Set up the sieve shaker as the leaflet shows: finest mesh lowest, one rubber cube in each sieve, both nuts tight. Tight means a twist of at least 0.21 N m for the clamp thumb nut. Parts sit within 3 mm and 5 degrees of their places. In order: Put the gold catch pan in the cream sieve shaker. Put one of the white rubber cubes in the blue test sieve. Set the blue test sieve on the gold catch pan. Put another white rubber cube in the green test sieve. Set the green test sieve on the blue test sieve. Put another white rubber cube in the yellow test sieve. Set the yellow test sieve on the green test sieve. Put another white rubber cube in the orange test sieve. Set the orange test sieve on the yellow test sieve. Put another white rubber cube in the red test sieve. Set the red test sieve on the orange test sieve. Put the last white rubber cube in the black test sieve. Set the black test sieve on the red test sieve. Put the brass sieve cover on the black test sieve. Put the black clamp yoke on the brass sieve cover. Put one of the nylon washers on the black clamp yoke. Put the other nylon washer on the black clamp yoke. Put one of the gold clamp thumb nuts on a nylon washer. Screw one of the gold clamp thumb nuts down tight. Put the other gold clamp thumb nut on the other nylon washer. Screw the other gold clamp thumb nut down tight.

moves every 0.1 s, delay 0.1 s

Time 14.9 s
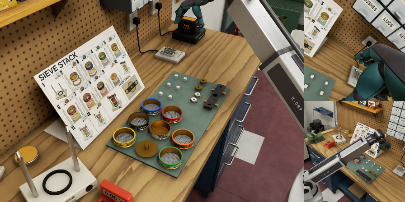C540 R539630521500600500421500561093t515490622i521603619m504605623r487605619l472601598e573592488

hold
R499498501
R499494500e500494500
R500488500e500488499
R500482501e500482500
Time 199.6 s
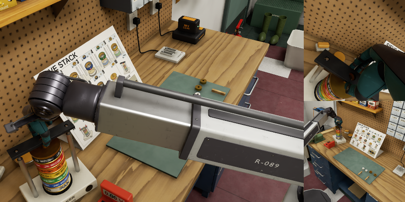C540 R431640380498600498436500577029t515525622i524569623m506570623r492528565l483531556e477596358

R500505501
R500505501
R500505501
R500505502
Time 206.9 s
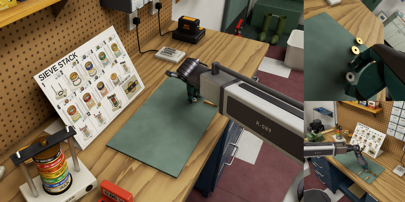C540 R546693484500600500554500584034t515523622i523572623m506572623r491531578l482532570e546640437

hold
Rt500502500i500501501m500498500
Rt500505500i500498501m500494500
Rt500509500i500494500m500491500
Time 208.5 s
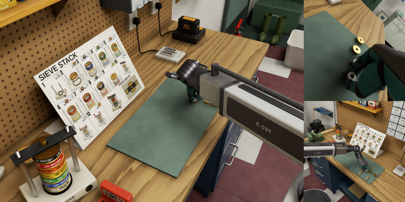C540 R546693484500600500554500584016t516532622i523563623m507563623r492529572l483530563e546640437

R499491500
R497482498r500500496l500501498
R493476495500499500500
R482475484500495500500
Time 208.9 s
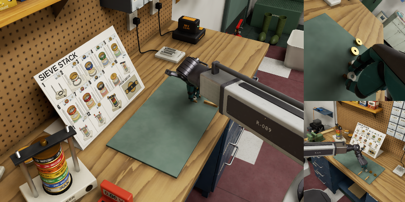C540 R546689483500600500554500584016t516532622i524562622m507563623r492529569l483530560e546636437

R471478473500491500500t500508498m499494498r500500497
R463479466500489500500t500507498m499495498r500500497l501500499
R462481466500489500500t500508498m499494498
R462481466500489500500t500509497r500500497
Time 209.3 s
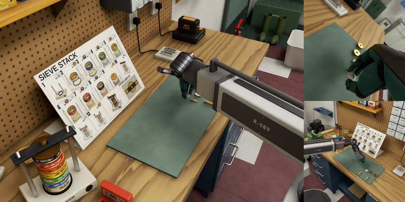C540 R533678472500600501543499590016t516532622i524562622m506562623r492529566l483531558e538626423

R462481466499489500500t500510497i499497500
R462480466499488500500r500500497
R462480466499488500500i499496499m500493497l501500500
R462481466499489501500
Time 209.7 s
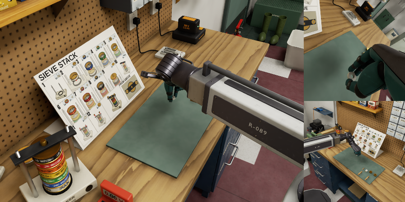C540 R517670457501600501527499596015t516533622i523562623m506563623r492529565l483531557e529620410

R462481466499489501500
R461481466499489501500
R462481466499489500500
R462481466500489500500
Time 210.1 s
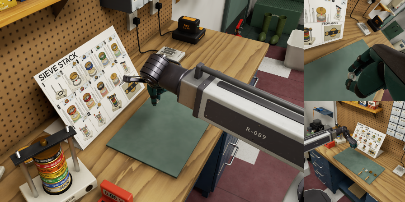C540 R503663444500600501514499599015t516532622i523562622m506562623r492529564l483531557e522615401

R462481467500488500500
R462481467499488501500
R462481467499489501500
R462481466499489501500
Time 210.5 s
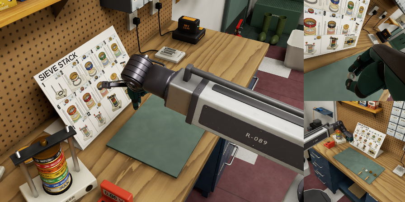C540 R485653428500600501495499600015t516532622i523562622m506562623r492529564l483531557e510606387

R462481466499489500500
R462481466499488500500
R462481466499488501500
R462481467500489501500
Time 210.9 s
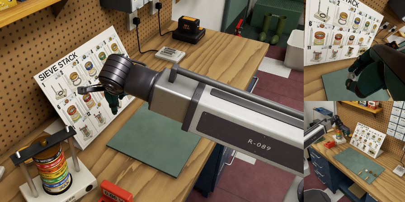C540 R471646415501600500481500598015t516532622i523562622m506562623r492529564l483531557e502601379

R462481467500489500500
R462482466499489500500
R462484466499489501500
R461486466499488501500
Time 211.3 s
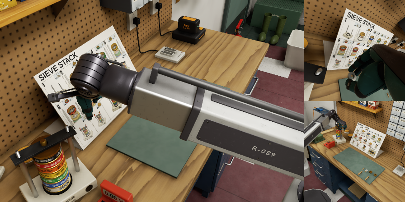C540 R453637399501600501464500593015t516532622i523562622m506562623r492529564l483531557e488593366

R460488465499488501500
R461491465499488500500
R461494465500488500500t499509497m500494498
R461496465500488501500
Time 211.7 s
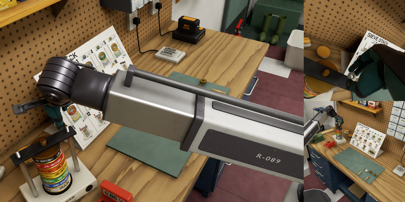C540 R437633384501600500449500586015t516532622i523562622m506562623r492529564l483531557e476589356

R463498467499489501500
R472502475499491501500
R482507486499494501500
R492506494
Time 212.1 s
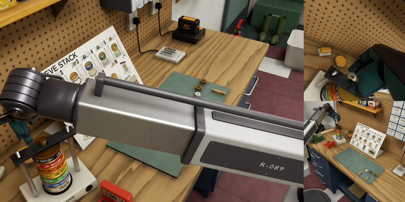C540 R423633371500600501437500577015t515532622i523562622m506563623r492529564l483531557e467589349

Rt500506498i500499500m500495498
R500500501500500500500r499501499l500500501
R500500502l500500502
hold
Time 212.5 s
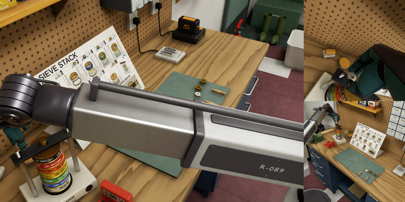C540 R422634370500600500436500577016t514532622i523562623m506563623r492529564l483531557e466590349

R499502501
R497503500501500501500
R496503499502500501500
R496503499502500501500
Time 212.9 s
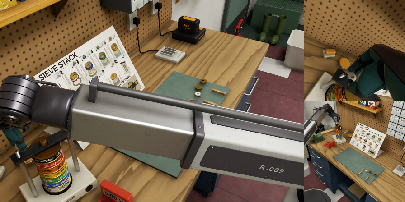C540 R421635370499600501436499577016t514532622i523562623m506563623r492529565l483531558e466591348

R496503499
R496503499502500500500
R496503499502500501500
R497503499
